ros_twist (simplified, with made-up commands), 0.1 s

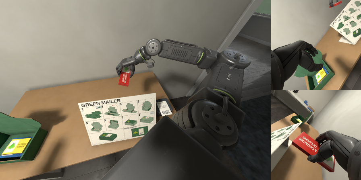R 442 -268 343, 16 20 -97, 62 74 26, 48, tips 13 9 105, 18 69 105, 4 70 105, -10 68 102, -23 68 92. L 416 391 344, 17 -20 -97, -62 74 -26, 36, tips 13 -15 104, 18 -63 105, 4 -63 105, -11 -64 102, -23 -66 92. Base. Head -41 49. Camera 111 -53 663, 49 -43 -75, -66 -75 0

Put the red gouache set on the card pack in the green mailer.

right_twist: {linear: {x: -0.003, y: 0.000, z: 0.001}, angular: {x: 0.00, y: 0.00, z: 0.00}}
right_gripper: {position: 0.033}
right_thumb: {thumb_x: 0.000, thumb_y: 0.000, thumb_z: 0.000}
right_index: {index_x: 0.000, index_y: 0.000, index_z: 0.000}
right_middle: {middle_x: 0.000, middle_y: 0.000, middle_z: 0.000}
right_ring: {ring_x: 0.000, ring_y: 0.000, ring_z: 0.000}
right_little: {little_x: 0.000, little_y: 0.000, little_z: 0.000}
left_twist: {linear: {x: -0.003, y: 0.000, z: 0.002}, angular: {x: 0.00, y: 0.00, z: 0.00}}
left_gripper: {position: 0.036}
left_thumb: {thumb_x: 0.000, thumb_y: 0.000, thumb_z: 0.000}
left_index: {index_x: 0.000, index_y: 0.000, index_z: 0.000}
left_middle: {middle_x: 0.000, middle_y: 0.000, middle_z: 0.000}
left_ring: {ring_x: 0.000, ring_y: 0.000, ring_z: 0.000}
left_little: {little_x: 0.000, little_y: 0.000, little_z: 0.000}
cmd_vel: {linear: {x: 0.018, y: 0.167}, angular: {z: -0.14}}
head: {pan: 0.00, tilt: 0.00}
